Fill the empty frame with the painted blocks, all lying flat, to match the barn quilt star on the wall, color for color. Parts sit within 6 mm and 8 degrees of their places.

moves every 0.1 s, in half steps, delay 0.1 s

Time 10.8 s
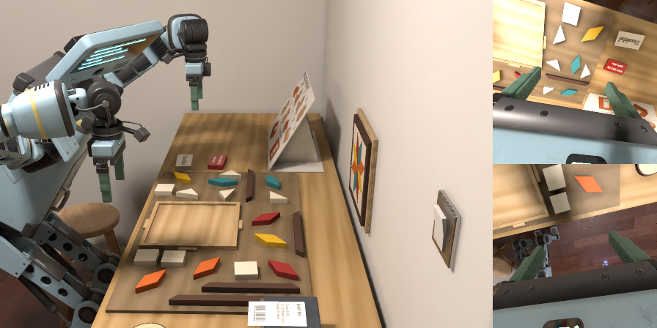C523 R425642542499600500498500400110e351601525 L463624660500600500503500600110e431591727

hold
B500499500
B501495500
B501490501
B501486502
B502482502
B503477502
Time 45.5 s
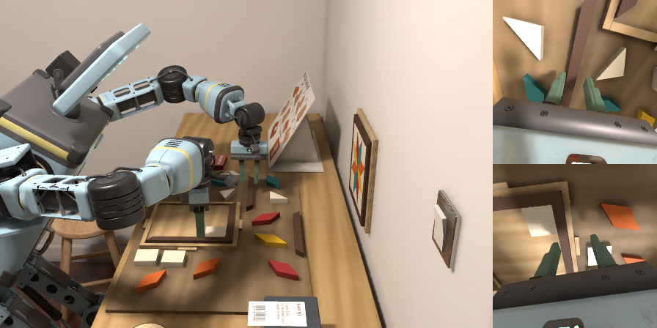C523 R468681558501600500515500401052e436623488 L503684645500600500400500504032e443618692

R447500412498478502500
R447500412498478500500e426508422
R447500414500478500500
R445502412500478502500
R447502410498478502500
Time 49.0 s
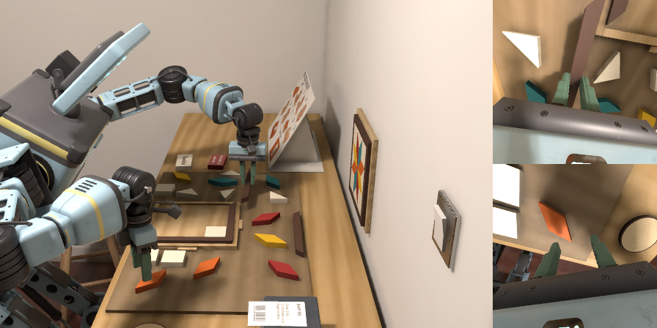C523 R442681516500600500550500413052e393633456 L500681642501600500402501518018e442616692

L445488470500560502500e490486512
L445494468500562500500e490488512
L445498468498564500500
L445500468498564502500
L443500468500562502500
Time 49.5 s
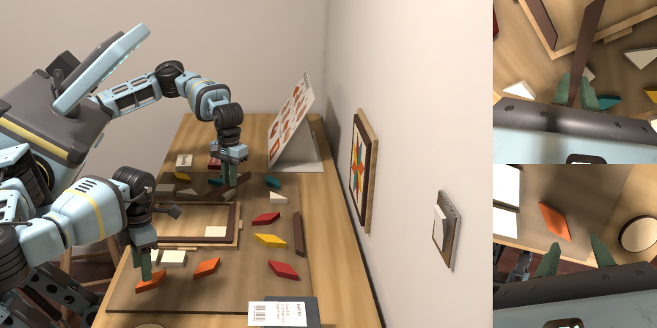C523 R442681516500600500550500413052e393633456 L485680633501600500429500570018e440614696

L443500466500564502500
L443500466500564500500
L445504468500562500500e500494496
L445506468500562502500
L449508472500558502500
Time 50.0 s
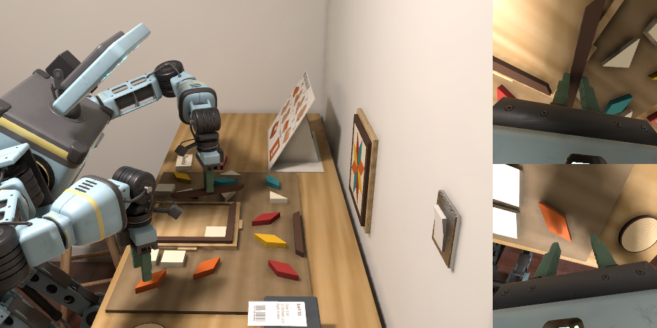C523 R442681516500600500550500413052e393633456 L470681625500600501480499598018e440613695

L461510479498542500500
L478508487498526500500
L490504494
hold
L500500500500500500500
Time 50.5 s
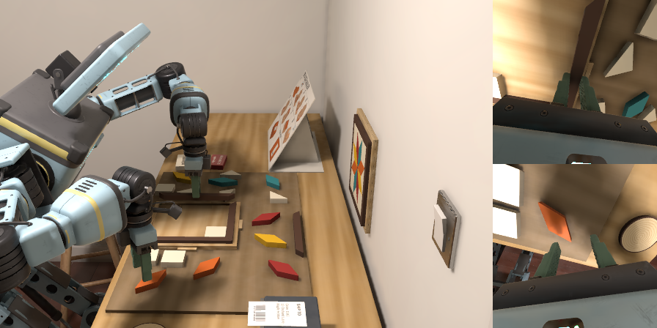C523 R442681516500600500550500413052e393633456 L464682621500600500503500600018e441615694

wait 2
L502504500
L502508500
L502512500
L500512498
L500510498
L500510498
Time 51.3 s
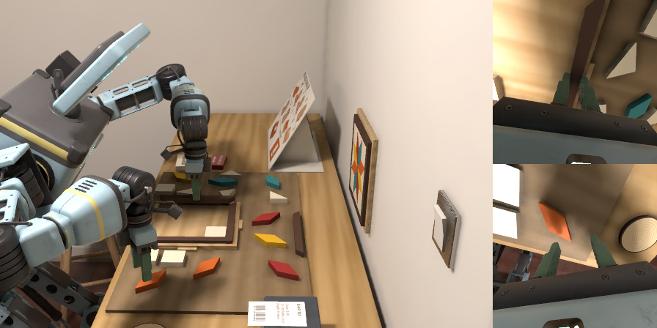C523 R442681516500600500550500413052e393633456 L464685621500600500503500600018e442616694

L500512498
L500512498
L500510500
L500508504
L500508504
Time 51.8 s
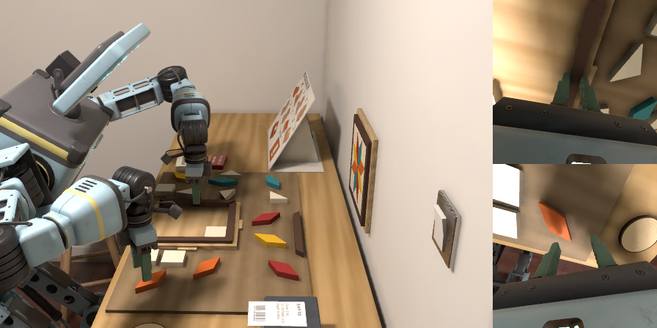C523 R442681516500600500550500413052e393633456 L464688621500600500503500600018e442618694

hold
hold
hold
L500500500500500500510
L500500500500500500508
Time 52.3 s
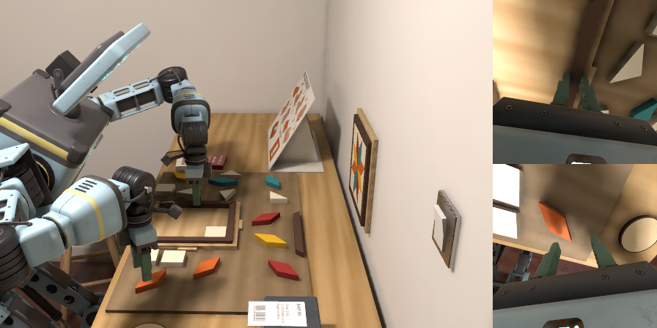C523 R442681516500600500550500413052e393633456 L464689621500600500503500600021e442618694

hold
hold
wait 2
L500490500500500500540e498488496
L498480502500500500540
L490474510500500500540
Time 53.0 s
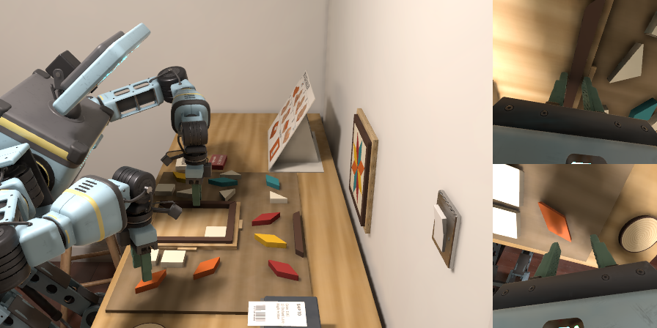C523 R442681516500600500550500413052e393633456 L464687621500600500503500600033e441616694

L479474523500500502528
L457478543
L438484562500502500500
L426490572
L426496574500502500500e442498578
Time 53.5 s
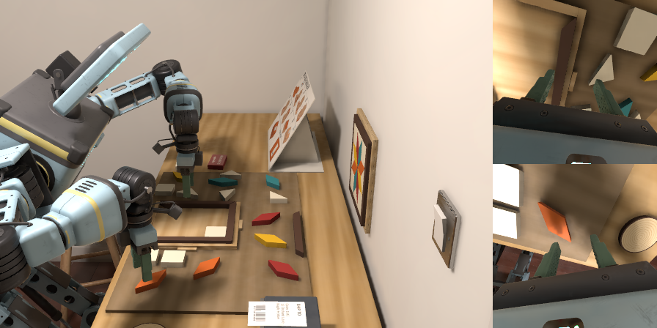C523 R442681516500600500550500413052e393633456 L454682632500600500504500600068e433614709

L428506572e440504574
L432510568500502502500e440514568
L448510552e452514552
L467508533
L486504514502502500500
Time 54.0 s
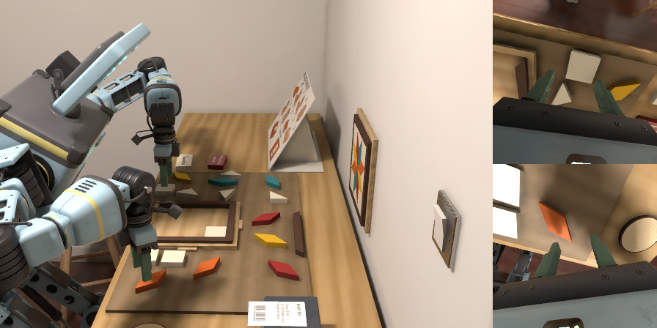C523 R442681516500600500550500413052e393633456 L437683649500600500505500600068e419617725

hold
hold
hold
L500518500
L502534500
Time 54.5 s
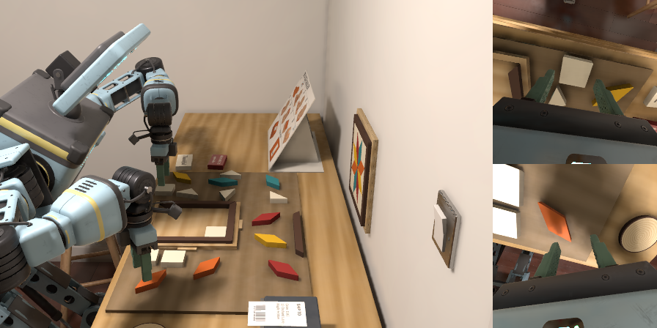C523 R442681516500600500550500413052e393633456 L436684651500600500506500600068e419618725

L502534500
L500524500
L498512500
hold
hold
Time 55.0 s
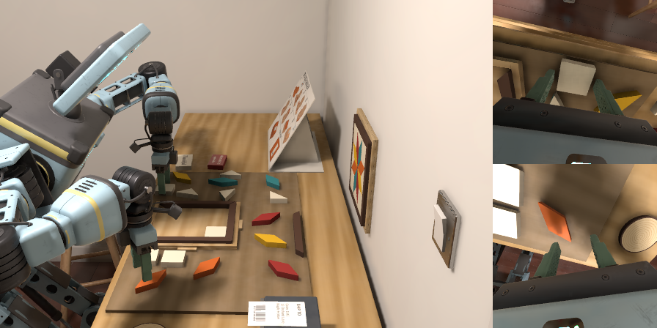C523 R442681516500600500550500413052e393633456 L436691651500600500506500600068e420620725

hold
L502500500500500500480
hold
L500500500
hold
hold
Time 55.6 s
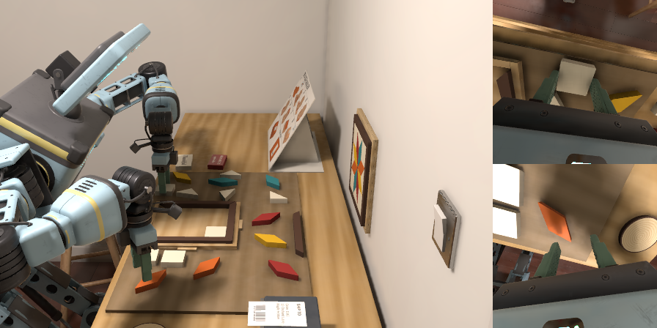C523 R442681516500600500550500413052e393633456 L436691651500600500506500600054e420621725

L500500500500500500492
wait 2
L500482500
L502464500
L512460492e500474492
L523466481e513474480
L543474461500498500500e533476463
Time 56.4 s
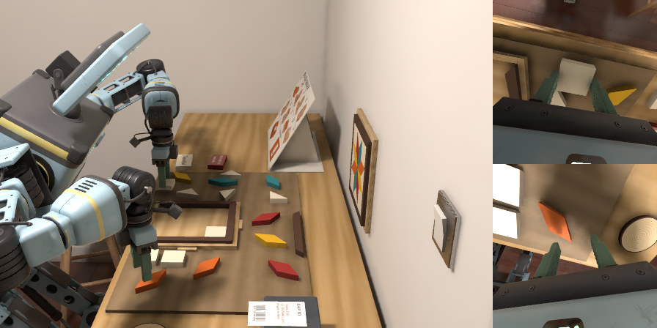C523 R442681516500600500550500413052e393633456 L438684649500600500506500600054e421616723

L562480446e548482446
L572488438e556488434
L574496434e554492430
L574500434e552500426
L574502436500498498500e546502429
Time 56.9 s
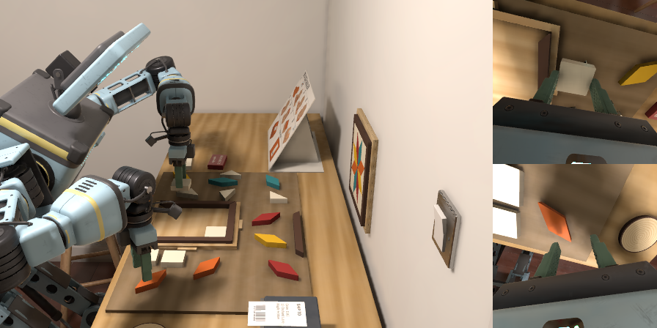C523 R442681516500600500550500413052e393633456 L455680634500600500505500600054e435613705

R500500500 L576502436e544504423
L576504436500498498500e540510423
L574508436e534514427
L568512440e530516427
L551510454e520512443
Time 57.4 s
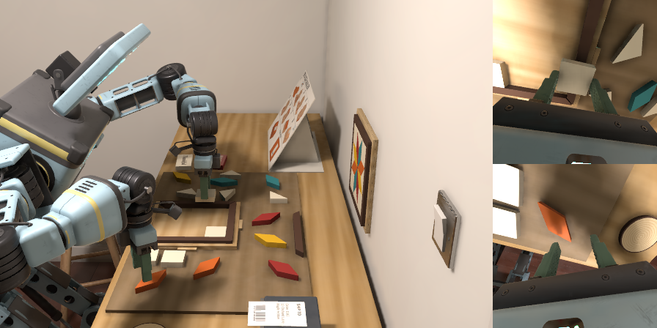C523 R442681516500600500550500413052e393633456 L475681616500600501504499600054e445616684

L531508473500498500500
L514504490
L504502498
hold
hold
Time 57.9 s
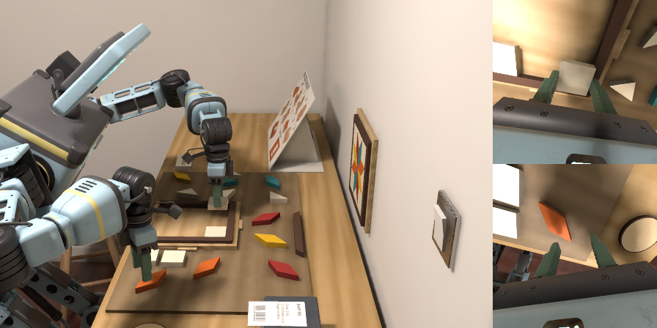C523 R442681516500600500550500413052e393633456 L481683611500600500503500600054e446617679

L500502500
L500506500
L500510500
L500512500
L500512500
L500512500
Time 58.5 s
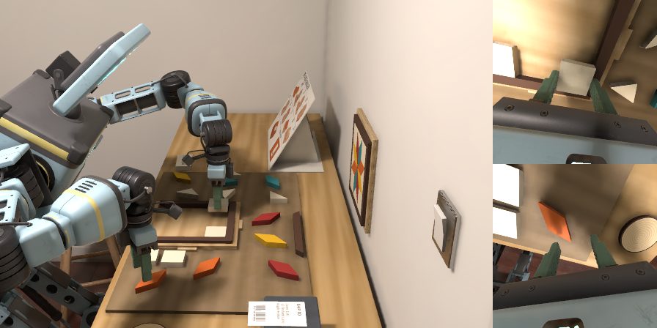C523 R442681516500600500550500413052e393633456 L481685611500600500503500600054e447619679

L502510502
L504510504
L504510506
L502508504
hold
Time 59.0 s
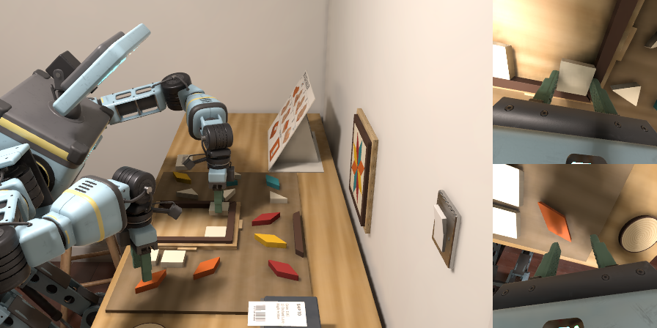C523 R442681516500600500550500413052e393633456 L481688611500600500503500600054e447620680

hold
L500500500500500500510
L500500500500500500508
hold
hold
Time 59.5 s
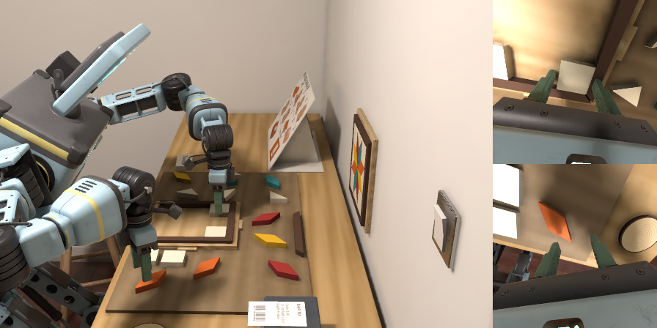C523 R442681516500600500550500413052e393633456 L481688612500600500503500600062e447620680

hold
hold
L500484512500502500489
L503470530
L506468556
L508476580498502500500
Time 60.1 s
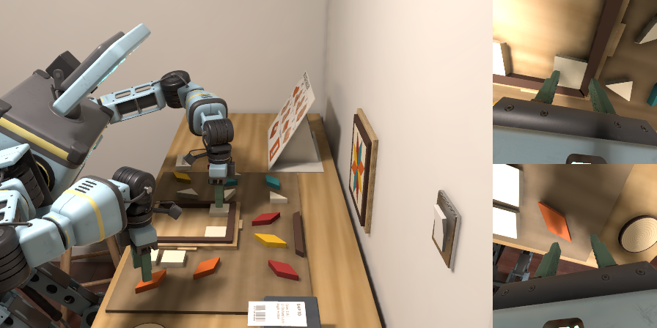C523 R442681516500600500550500413052e393633456 L482683618500600500504500600051e445618685

L509488592e472492571
L509496596500502500500
L509498596502502500500
L509500598502504500500
L507500596
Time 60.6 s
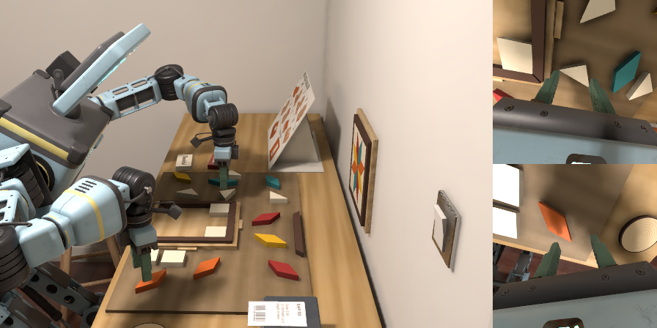C523 R442681516500600500550500413052e393633456 L485681644500600500506500600051e437619704

L507500596500502500500e464508557
L509502594500502500500e464506551
L509504594500502500500e465506545
L509508594500502500500
L509510588500502500500
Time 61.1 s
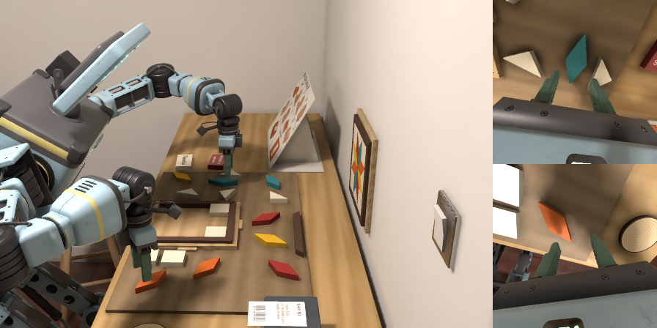C523 R442681516500600500550500413052e393633456 L487682669500600500508500600051e427621718

L506510566
L503508540502502500500
L502504516
hold
hold
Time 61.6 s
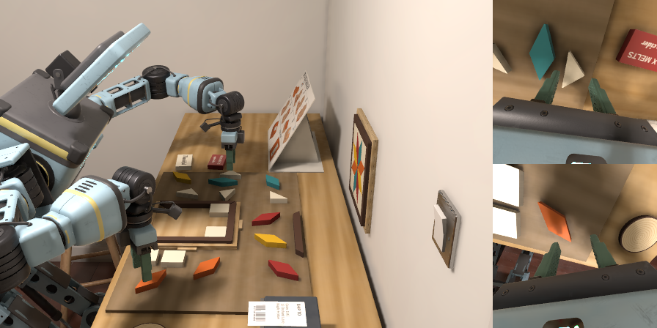C523 R442681516500600500550500413052e393633456 L488684680500600500510500600051e424623722

hold
L500514500
L500530500
L500532500
L500524500
hold
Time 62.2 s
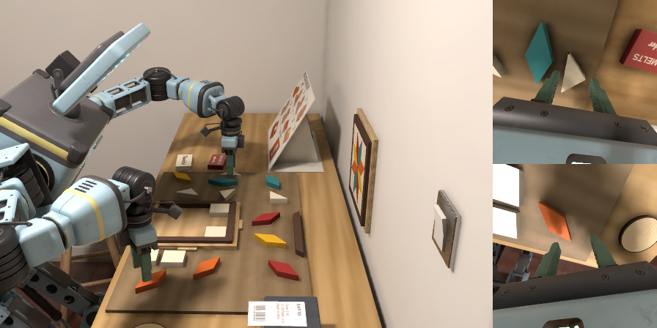C523 R442681516500600500550500413052e393633456 L488689680500600500510500600051e424626722

hold
hold
L500500500500500500480
hold
hold
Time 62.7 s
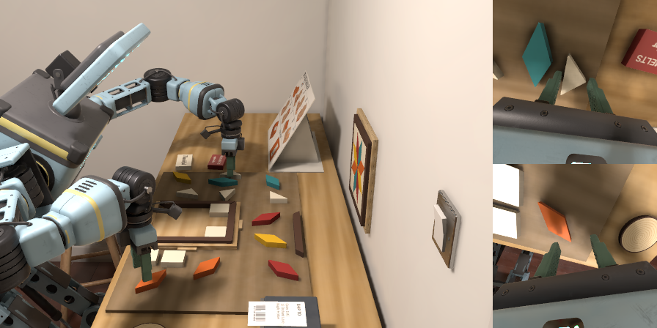C523 R442681516500600500550500413052e393633456 L488690679500600500510500600038e424626722

hold
hold
L500500500500500500492
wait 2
L500482500
L500466498500498500500e496478498
L500462486500492500500
L497468468500484500500
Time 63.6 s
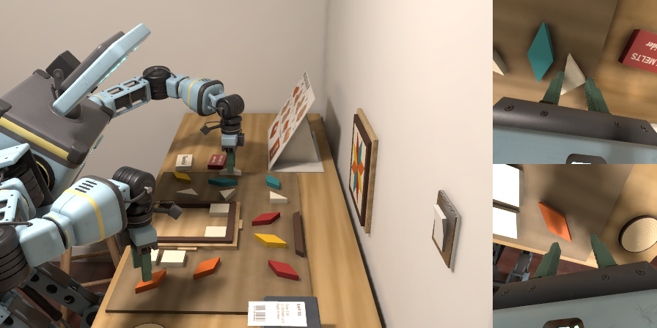C523 R442681516500600500550500413052e393633456 L488684678500600500507500600037e424622722

L496474440500468500500
L495480414500452500500
L495488400500446500500
L495496396500444500500e540480443
L495500396498442500500e540482439
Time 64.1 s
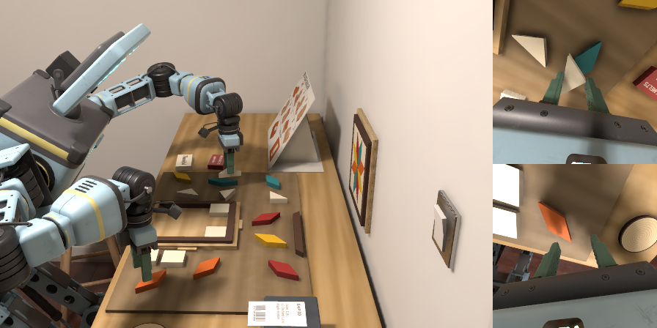C523 R442681516500600500550500413052e393633456 L487680656500600501466500594037e432618711

L495500396498440500500e538482435
L493500396500442500500
L493500396500442500500
L495500396500442500500
L495500396500442500500
